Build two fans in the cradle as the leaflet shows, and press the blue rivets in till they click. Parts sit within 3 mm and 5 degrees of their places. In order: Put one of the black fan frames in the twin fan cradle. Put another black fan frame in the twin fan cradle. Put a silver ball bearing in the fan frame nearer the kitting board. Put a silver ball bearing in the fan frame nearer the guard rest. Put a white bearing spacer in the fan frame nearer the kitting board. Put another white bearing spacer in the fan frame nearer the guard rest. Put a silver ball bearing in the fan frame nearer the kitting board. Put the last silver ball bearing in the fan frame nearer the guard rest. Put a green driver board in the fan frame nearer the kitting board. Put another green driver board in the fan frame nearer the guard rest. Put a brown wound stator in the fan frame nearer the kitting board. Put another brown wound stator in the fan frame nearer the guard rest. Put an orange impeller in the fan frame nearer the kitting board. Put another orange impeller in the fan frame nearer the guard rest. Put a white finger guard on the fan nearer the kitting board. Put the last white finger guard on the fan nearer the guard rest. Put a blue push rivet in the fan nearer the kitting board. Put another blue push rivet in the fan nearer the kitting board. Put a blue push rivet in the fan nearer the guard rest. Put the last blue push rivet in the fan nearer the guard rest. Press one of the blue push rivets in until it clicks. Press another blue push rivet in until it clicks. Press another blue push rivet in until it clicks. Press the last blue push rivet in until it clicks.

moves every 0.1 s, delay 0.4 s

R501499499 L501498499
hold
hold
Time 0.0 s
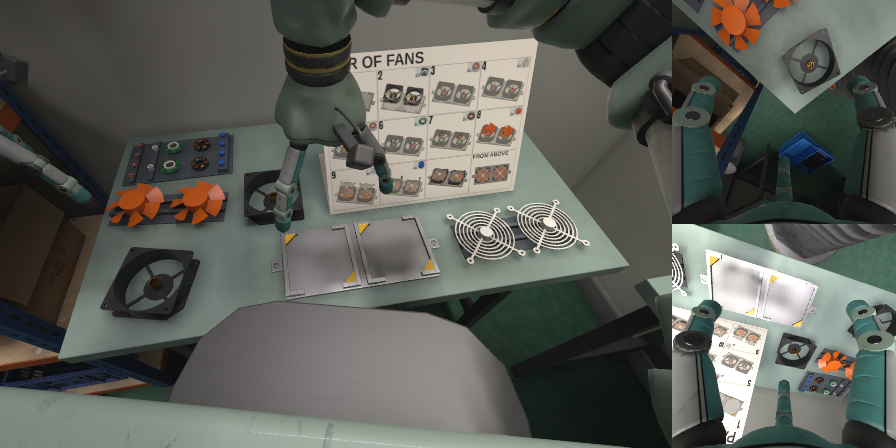C555 R497576319500600500400500508142t500418647i571541647m429541647e567526317 L401575313500600500600500492142t500582647i571459647m429459647e365515253

L501499498
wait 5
R502499498 L501498499t500499500i499500500m501500500
R509499496 L501496499t500491500i492505500m508505500
R518501493500499500500 L501494499t500488500i490506500m510506500
R532502489500498500500 L501494499t500489500i490506500m510506500
R545504486500497500500 L501495498t500492500i491505500m509505500
R557505483500496500500 Lt500494500i490506500m510506500
R564506481500495500500 Lt500495500i490506500m510506500
R568506479500495500500 Lt500495500i490505500m510505500
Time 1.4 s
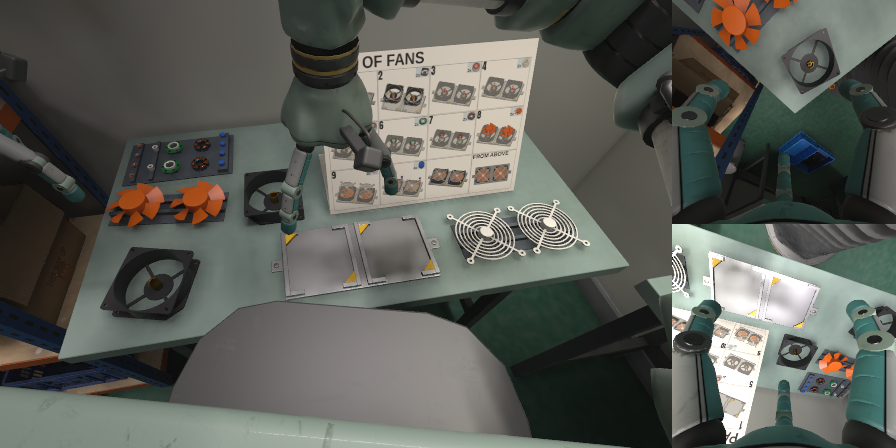C555 R503577318500600500400500507142t500418647i571541647m429541647e571527317 L401574313500600500600500492123t500569647i560465647m440465647e365515253

R569506478500495500500 Lt500493500i490506500m510506500
R570507478500495500500 Lt500492500i490506500m510506500
R570507478500495500500 Lt500492499i490506498m510506498
R571507478500495499500 Lt500492500i490506494m510506494
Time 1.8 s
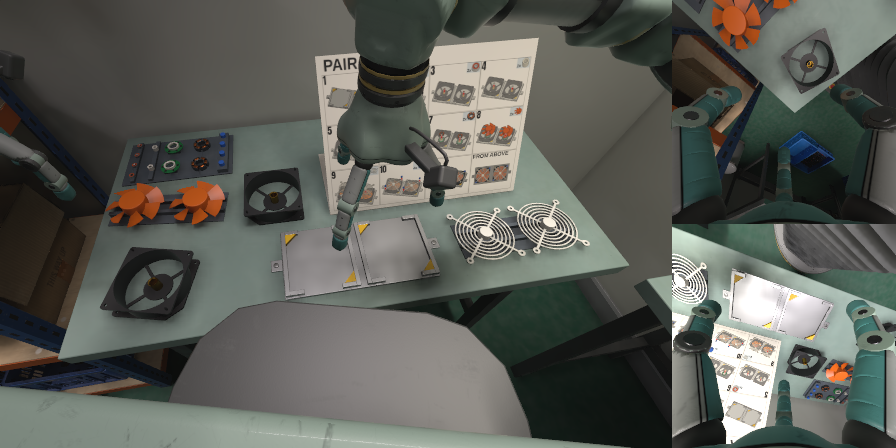C555 R521579312500600500400500502142t500418647i571541647m429541647e588529313 L401573313500600500600500492100t500562647i548472647m452472647e365514252

R571507478500495499500 Lt500491500i490506490m510506490
R571507478500496499500 Lt500491500i489506488m511506488
R570507478500496500500 Lt500488494i490506491m510506491
R570507478500496500500 Lt500488490i491505495m509505495
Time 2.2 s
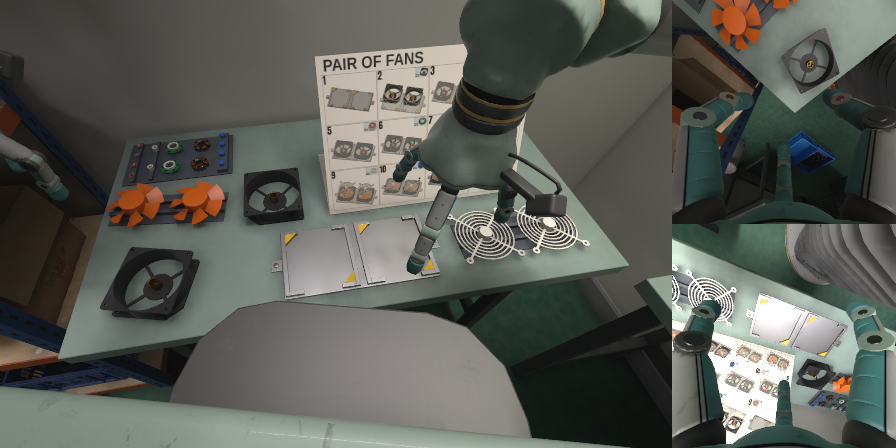C555 R540581307499600500400499497142t500418647i571541647m429541647e609531302 L401573313500600500600500492077t500553646i537479645m463479645e365515252

R570507478500495500500 Lt500488488i492505498m508505498
R570507478500495499500 Lt500488491i495503500m505503500
R569507479500495499500 Lt500491495i496502500m504502500
R565506479500495499500 Lt500493498
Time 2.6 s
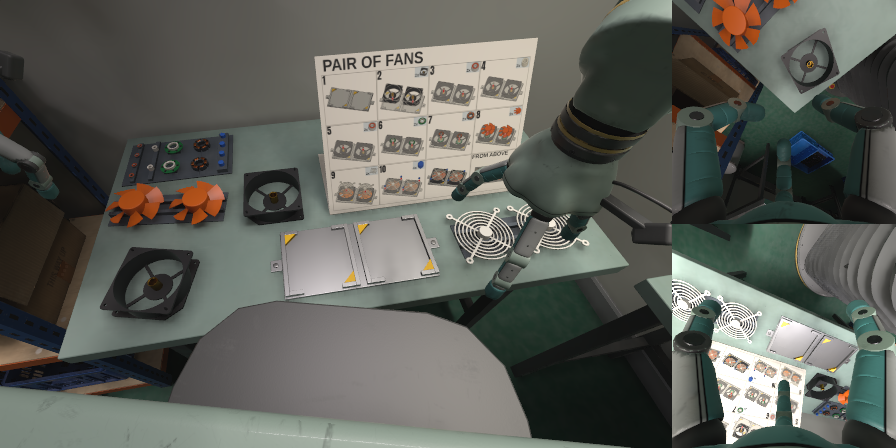C555 R561583301499600500400499493142t500418647i571541647m429541647e628534284 L401573313500600500600500492048t500539642i525486633m475486633e365515252

R559506481500496499500 Lt500495500i498501500m502501500
R547504485500496499500 Lt500496500
R535503488 Lt500495500
R522501493 Lt500495498i496503497m504503497
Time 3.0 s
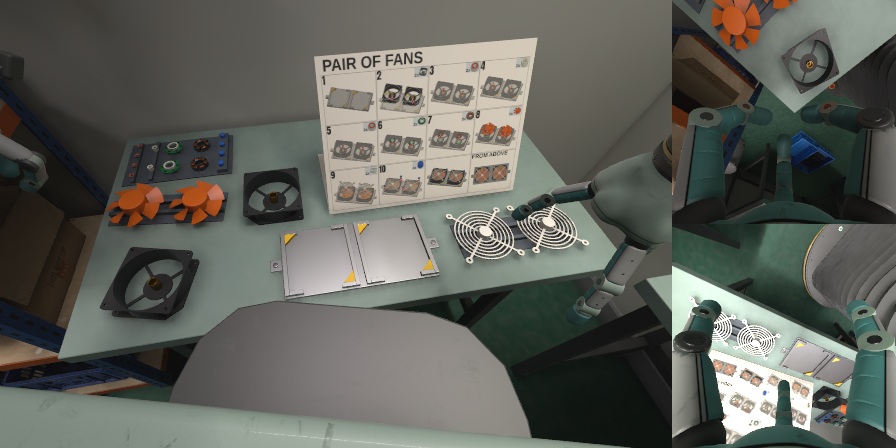C555 R584586295500600500401500487142t500418647i571541647m429541647e642539260 L401573313500600500600500492030t500526633i519489633m481489633e365515253

R511500496 Lt500498500i499500500m501500500
Li501500500m499500500
R501499499500500500500 Li502499501m498499501
hold
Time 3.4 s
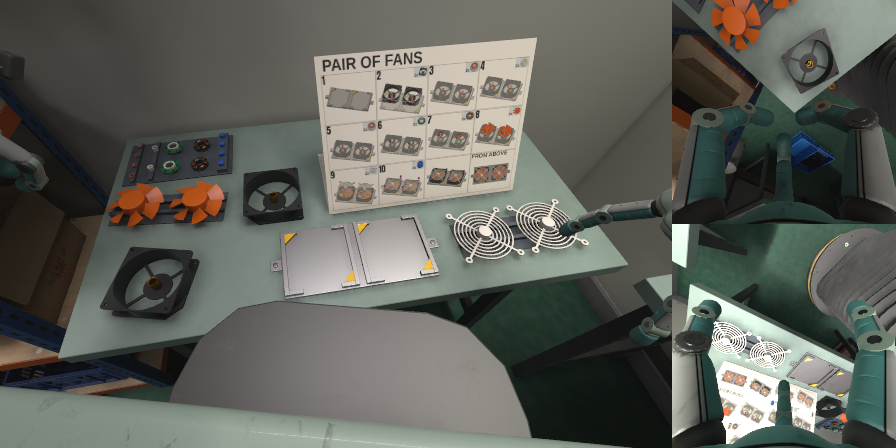C555 R595587291500600500401500484142t500418647i571541647m429541647e646542246 L401573314500600500600500492023t500520632i516491631m484491631e365515253

hold
hold
hold
L500498498
R500498498
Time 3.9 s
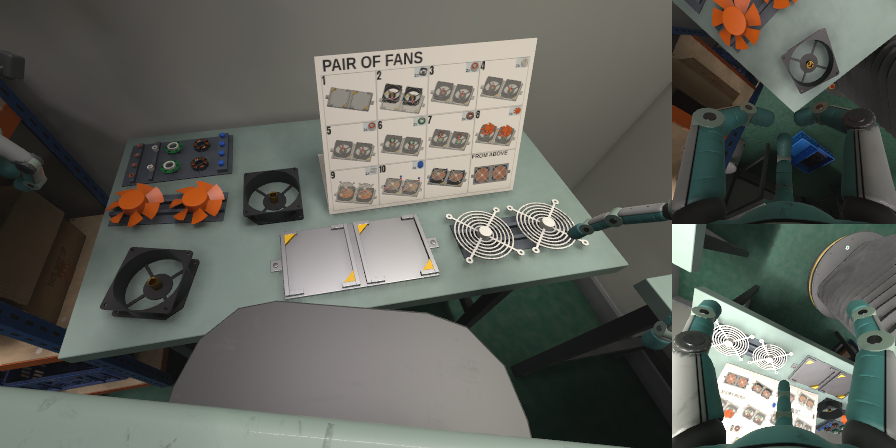C555 R596587291500600500401500484142t500418647i571541647m429541647e646543244 L401573313500600500600500492025t500521633i518490632m482490632e365515253

hold
L500498498
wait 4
L499499499
L498499498500499499500
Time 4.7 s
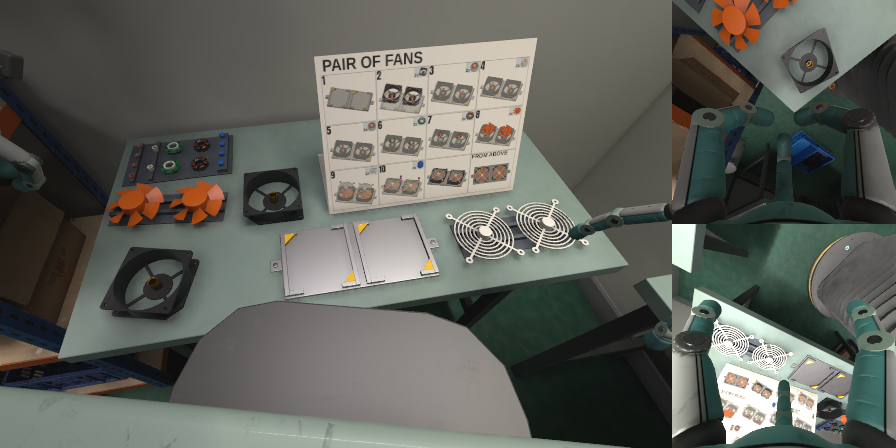C555 R596587291500600500401500484142t500418647i571541647m429541647e646543244 L401573313500600500600500492025t500521633i518490632m482490632e365514253

L497499497501498499500
L496500496501496498500
L494501496501495498500
L493502495500494497500
L493502495500493496500e495510492
L493503494500493495500e494513491
L493504494500492494500e494514490
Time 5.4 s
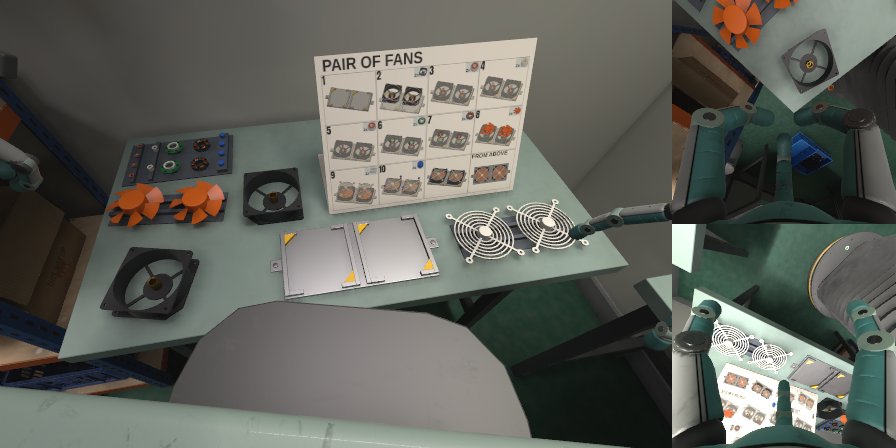C555 R596587291500600500401500484142t500418647i571541647m429541647e646543244 L400573313502600501600498495025t500521633i518490632m482490632e363517251

L493506494500492494500
L494507494500491493500
L496508495500491493500
L498509496500491492500e493526495
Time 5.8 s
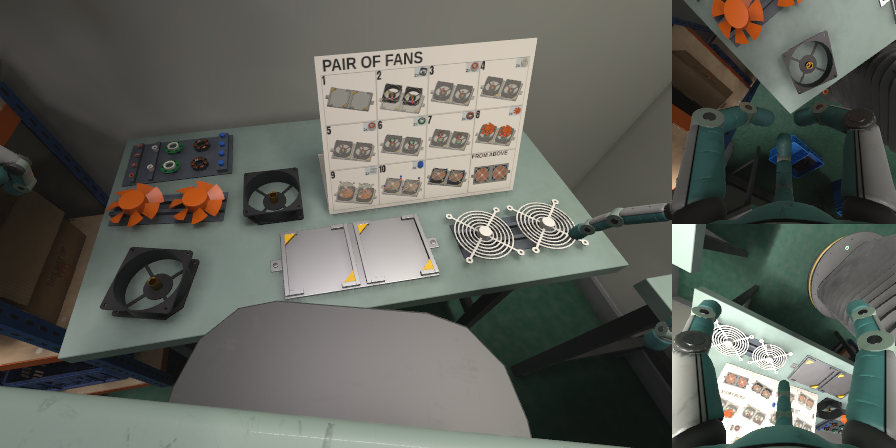C555 R596587291500600500401500484142t500418647i571541647m429541647e646543244 L398574311507600501600493504025t500521633i518490632m482490632e362521248

L500510498500492491500e493529497
L503511499499492491500e493532500
L506511501499493490500e495532505
L509511503498494491500e496532509
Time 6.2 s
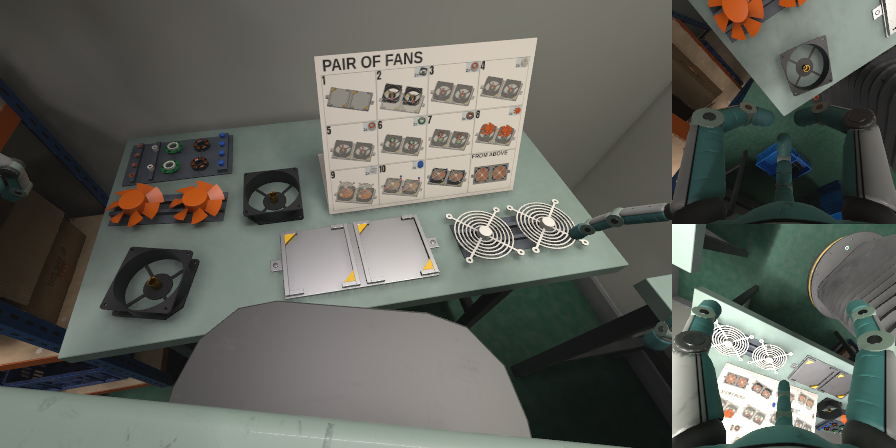C555 R596587291500600500401500484142t500418647i571541647m429541647e646543244 L397577310515599502598485513025t500521633i518490632m482490632e360527245

L512510505498495491500e497532513
L515509507498496491500e498531517
L518507510497497491500
L521506512497498492500
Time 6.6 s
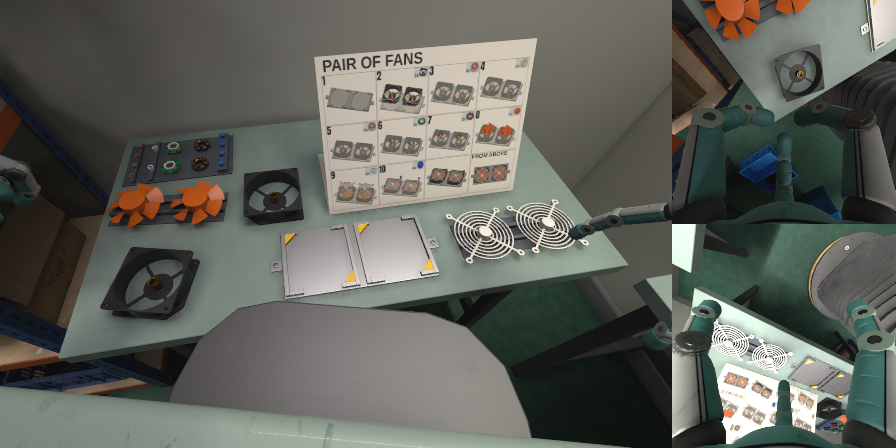C555 R596587291500600500401500484142t500418647i571541647m429541647e646543244 L398580311524597503595476520025t500521633i518490632m482490632e358536245

Re499500501 L523504513497500493500e504524529
L525501514497501495500
R500499499e500500500 L526498515497501496500e507513533
Re499499501 L528495516498502498500e507508536
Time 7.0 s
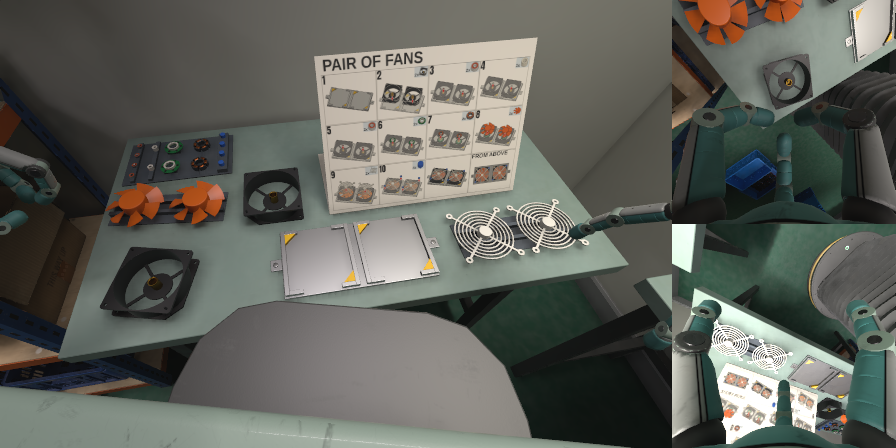C555 R596587291500600500401500484142t500418647i571541647m429541647e646543244 L403583314533594501592468524025t500521633i518490632m482490632e357545251

L528492516498502499500e509501536
Re499498501 L529489516498503501500e511496538
Re500498500 L527486516498503502500e513492538
Re500498500 L525484515498503504500e514487536
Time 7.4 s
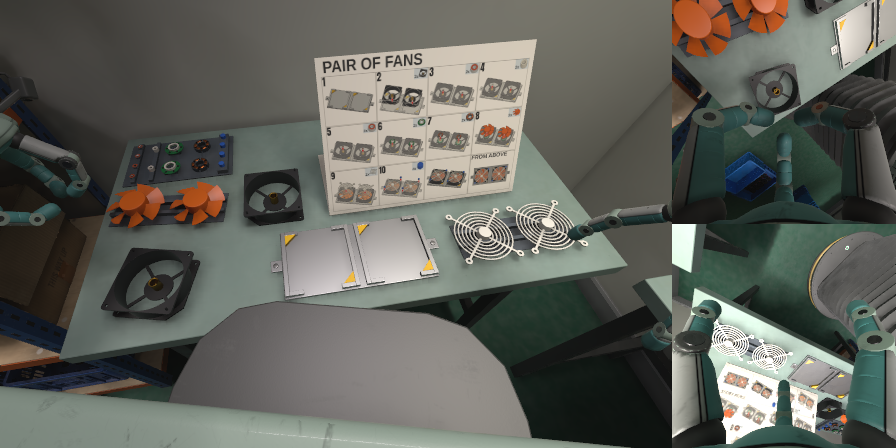C555 R596588291500600500401500484142t500418647i571541647m429541647e646543244 L411584318537593497590464524025t500521633i518490632m482490632e359552260

L523482514499502506500e515483535
L521480512500502507500e515479532
L518478511500501508500e515476529
L516477510500500509500e514472524
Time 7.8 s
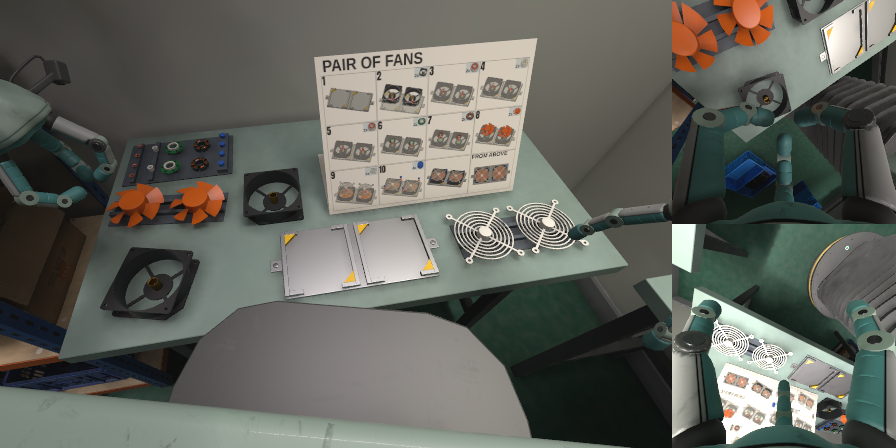C555 R596587291500600500401500484142t500418647i571541647m429541647e646542244 L419580323536593494591466522025t500521633i518490632m482490632e362549271

L514477509501500509500e515470522
L511477508501499510500e515468519
L509476506502499510500e515468516
L506476505502498510500e515466513
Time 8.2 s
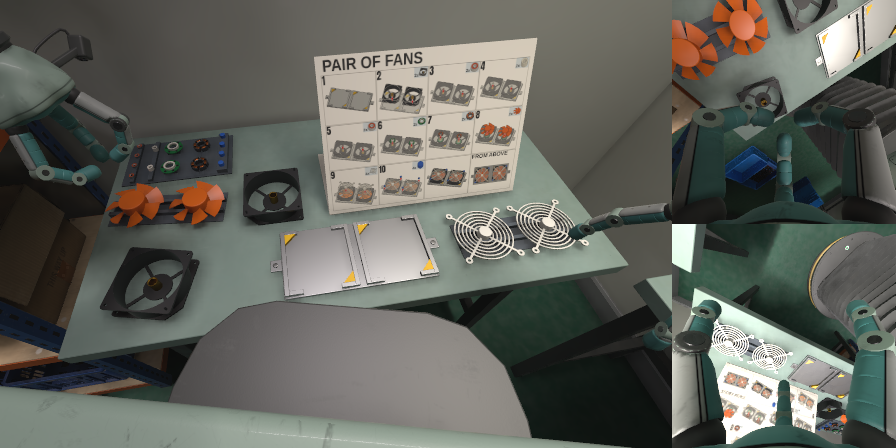C555 R595587291500600500401500484142t500418647i571541647m429541647e646542244 L425574328527596493594475521025t500521633i518490632m482490632e367543280

L504477504502497510500e514468510
L503478503502497510500e513469507
L501479502502496509500e512472505
L501480501502496508500e511473503
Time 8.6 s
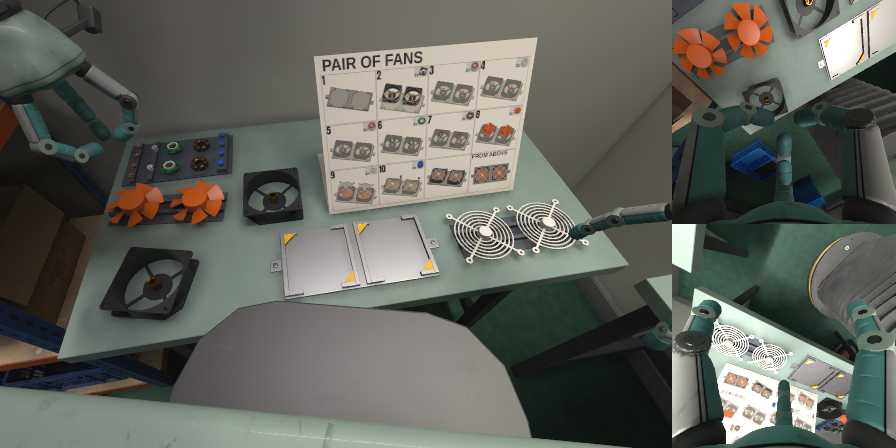C555 R595587291500600500401500484142t500418647i571541647m429541647e646542244 L428567330517598495596485522025t500521633i518490632m482490632e371533285

L500481501502496507500e510476502
L499483500502497507500e509478501
L498486500502497506500e507484501
L498488499502498505500e506486500
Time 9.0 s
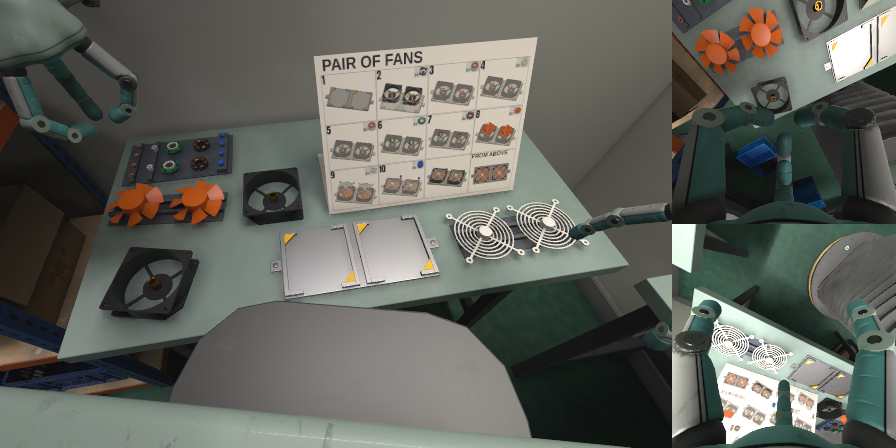C555 R595587291500600500401500484142t500418647i571541647m429541647e646542244 L428562331509600497596492525025t500521633i518490632m482490632e374524286

L498491499502498503500e505489500
L499493499501499502500
hold
hold
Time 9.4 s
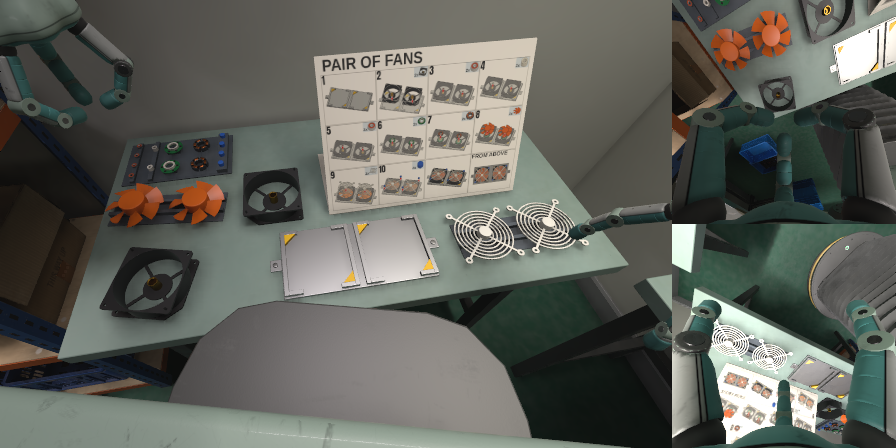C555 R595587291500600500401500484142t500418647i571541647m429541647e646542244 L427557331502600499596498528025t500521633i518490632m482490632e376518286

hold
L504506502
L509513505
L517526510
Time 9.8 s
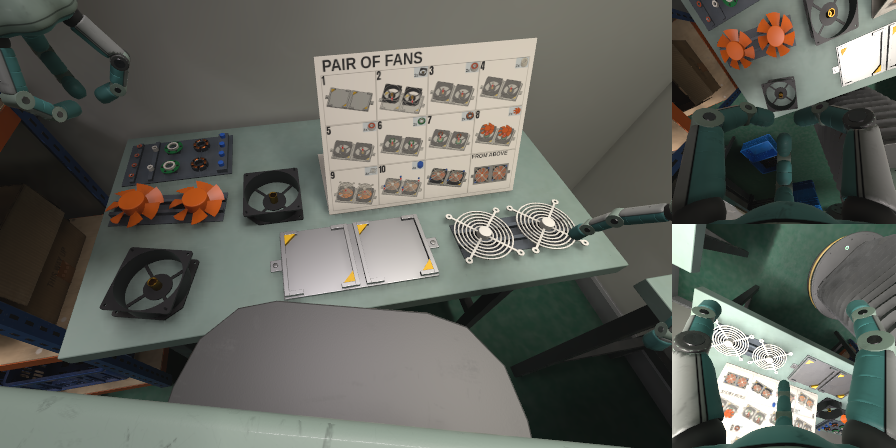C555 R595587291500600500401500484142t500418647i571541647m429541647e646542244 L427556331500600500596500529025t500521633i518490632m482490632e377516286

L523535515
L529545519
L533551522
L536555523501501500500
L537557523
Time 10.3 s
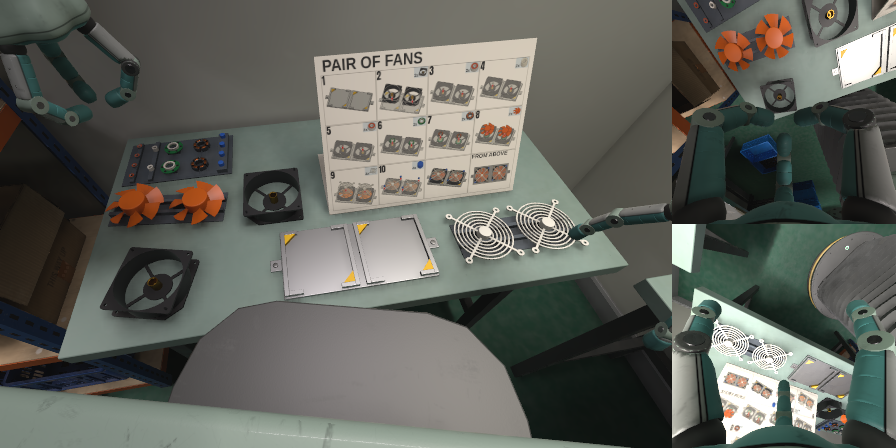C555 R595587291500600500401500484142t500418647i571541647m429541647e646542244 L431562334500600500596500529025t500521633i518490632m482490632e379519290

L537557523
L537557523
L537557524
L537557524500501500500
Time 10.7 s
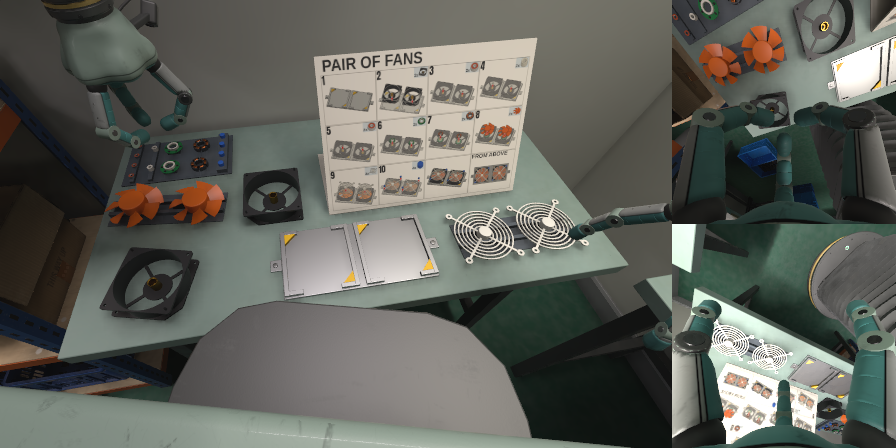C555 R595587291500600500401500484142t500418647i571541647m429541647e646542244 L440576340500600500596500529025t500521633i518490632m482490632e385525300

L537557524
L536557524
L533554522
L529549519
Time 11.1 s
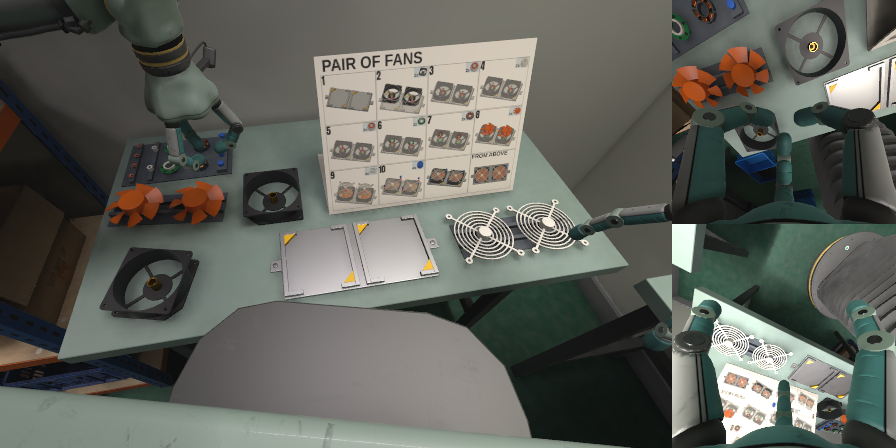C555 R595587291500600500401500484142t500418647i571541647m429541647e646542244 L453596349500600500596500528025t500521633i518490632m482490632e394534310

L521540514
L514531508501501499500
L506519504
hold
